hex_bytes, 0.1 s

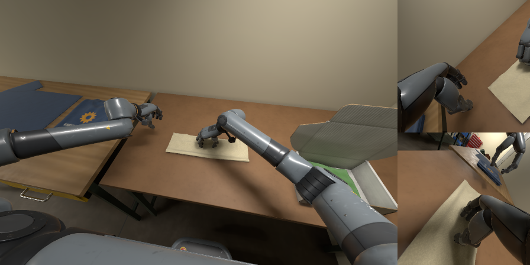R 46 609 446, 0 100 1, -99 0 15, 44, tips 17 17 124, 26 77 125, 6 77 125, -15 77 121. L -208 489 497, 6 99 15, -34 16 -93, 40, tips 17 -19 124, 26 -75 125, 6 -75 125, -15 -75 121. Base. Head 9 49. Camera 626, 0 75 66, 100 0 0

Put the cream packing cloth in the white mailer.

80080181A800800800A3A80080C8007FF7F48008007F48008027EC80180080080080080080094E800800800800800800800800800800800800800800800800800
